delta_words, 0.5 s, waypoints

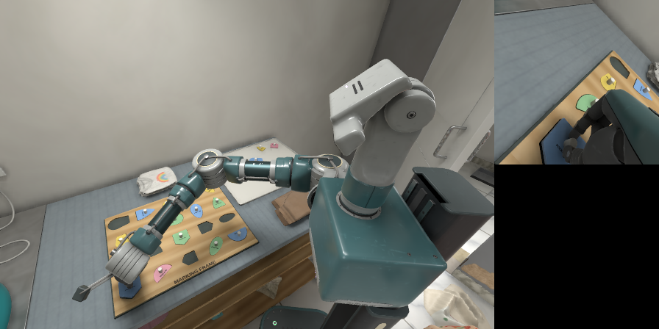R -355 700 331, 1 100 -6, -71 5 70, 2, tips 16 34 125, 16 57 126, 7 44 65, -10 42 57, -22 41 52. Base. Camera 735, 1 60 80, 100 -2 0

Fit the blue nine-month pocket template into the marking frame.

R down 4 near 2 tipaway 5 tipright 1 close 1t500500500i500500500m500500500r500500500l501499501 B500500500
